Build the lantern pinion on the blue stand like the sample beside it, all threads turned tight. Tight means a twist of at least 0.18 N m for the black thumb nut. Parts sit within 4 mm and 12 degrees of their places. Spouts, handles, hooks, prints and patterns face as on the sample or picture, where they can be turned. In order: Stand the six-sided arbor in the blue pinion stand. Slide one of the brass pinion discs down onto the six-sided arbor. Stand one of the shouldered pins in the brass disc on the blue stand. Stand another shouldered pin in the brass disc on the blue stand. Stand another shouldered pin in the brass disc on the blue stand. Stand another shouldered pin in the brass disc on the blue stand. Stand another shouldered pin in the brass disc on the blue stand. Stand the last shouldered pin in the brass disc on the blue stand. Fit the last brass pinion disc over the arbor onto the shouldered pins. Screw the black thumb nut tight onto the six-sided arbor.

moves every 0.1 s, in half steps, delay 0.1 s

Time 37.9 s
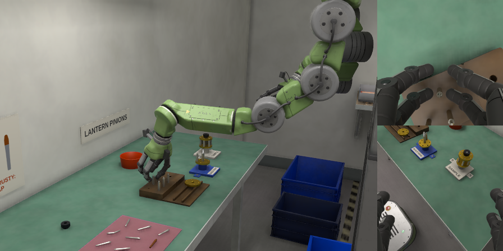C516 R591601680433568471454492588126t518426647i518574647m482574647r482426647e636561622 L470640582474592529574500568013t518515646i518486647m482485646r482515646e562576547

Lt500498500i500501500m500502500r500498500
Lt500497499i500506498m500505498r500495498
Lt500498500i500502500m500502500r500498500
Lt500498499i500504499m500503499r500498499
Lt500498499i500503499m500504499r500497499
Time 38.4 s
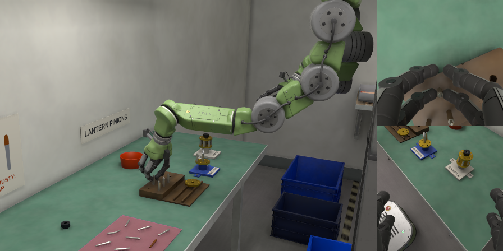C516 R591601680433568471454492588126t518426647i518574647m482574647r482426647e636561622 L470640581474592529574500568003t518510646i518491646m482489646r482511646e562576547

Lt500498499i500504498m500505498r500495498
L500496500i500503499r500496499
L500484500
L503468500t500499500m500504499r500496499
L503444500
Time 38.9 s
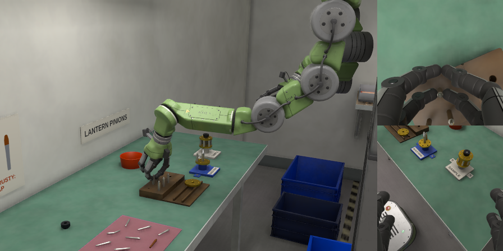C516 R591601680433568471454492588126t518426647i518574647m482574647r482426647e636561622 L470638582474592529574500568000t518508645i518494645m482490646r482511646e562575547

L503424502
L515418514500504500500e504490505
L531426528500508500500t500502501i500496501m500500501r500499500e511496508
L551450548500512500500
L567474567500514500500r500498501
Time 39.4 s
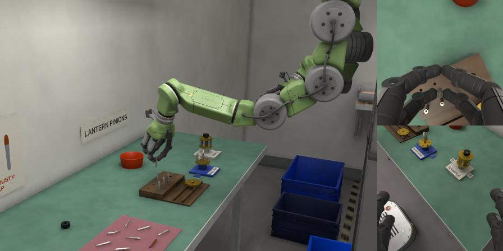C516 R591601680433568471454492588126t518426647i518574647m482574647r482426647e636561622 L474620586474592529576501565000t518509646i518492646m482489647r482511646e566574548

L579492579501518498500
L580496580501518498500m500502499
L581498578501518498500
L581500578501520498500m500503498r500498499
L581500578501520498500
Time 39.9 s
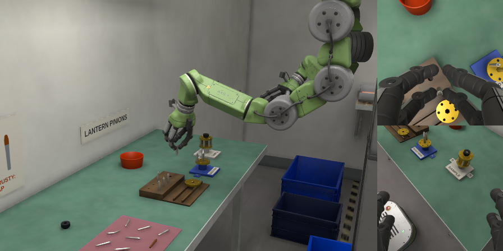C516 R591601681433568471454492588126t518426647i518574647m482574647r482426647e636561622 L497618608480592533586500551004t518510646i518490646m482489647r482511648e576576551

L578500576500518500500
L570502567500516500500m500503499r500497498
L556506552501514498500
L533518532
L515534514
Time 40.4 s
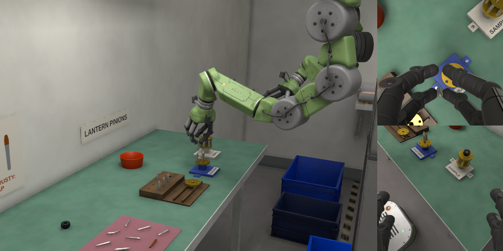C516 R591601681433568471454492588126t518426647i518574647m482574647r482426647e636561622 L512619624484592535592500540004t518510646i518490646m482489647r482510647e581576553

L506550502m500504499
L502556497
L502544497r500497499
L500528497
L501512498m500504499
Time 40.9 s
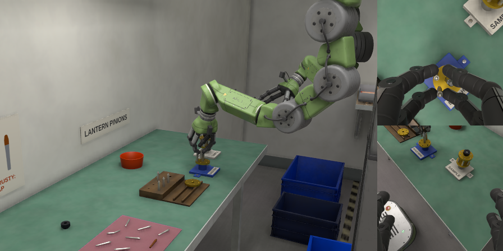C516 R591601681433568471454492588126t518426647i518574647m482574647r482426647e636561622 L513631625485592536592500540004t518510646i518490646m482490647r482511647e582579553

Lr500496499
hold
hold
hold
L501500498m500504498
L501504496
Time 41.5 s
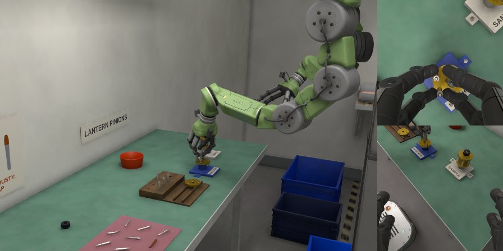C516 R591601681433568471454492588126t518426647i518574647m482574647r482426647e636561622 L513632625485592536592500540004t518510646i518490646m482490647r482511647e582579553

L501508496r500495498
L502508497
L501508498
L501506498
Lr500495498
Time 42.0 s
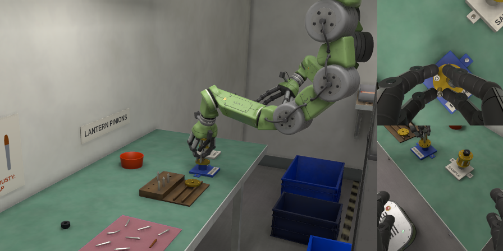C516 R591601681433568471454492588126t518426647i518574647m482574647r482426647e636561622 L513635624485592536592500540004t518510646i518490646m482490647r482510647e582579553

Lm500505498
hold
hold
Lt500505500i500495500m500499498r500501498
Lm500498498r500502498
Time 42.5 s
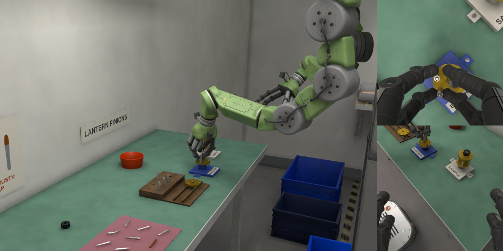C516 R591601681433568471454492588126t518426647i518574647m482574647r482426647e636561622 L513635624485592536592500540004t518510646i518490646m482490647r482510647e582579553

Lm500497498r500503498
Lm500497500
L503496500m500497501r500503501
L503492500m500498502
L501482498r500502502
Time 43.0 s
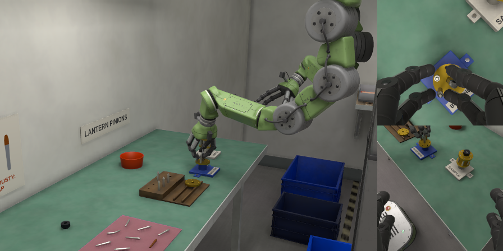C516 R591601681433568471454492588126t518426647i518574647m482574647r482426647e636561622 L513634624485592536592500540014t518515646i518485646m482485646r482514645e582579553

L501468498
L499458494t500503500i500497500m500498500r500503500e497498500
L497454490502502501500r500502500e497496500
L485462476504502501500t500502500m500498500e498498493
L469478454508504503500
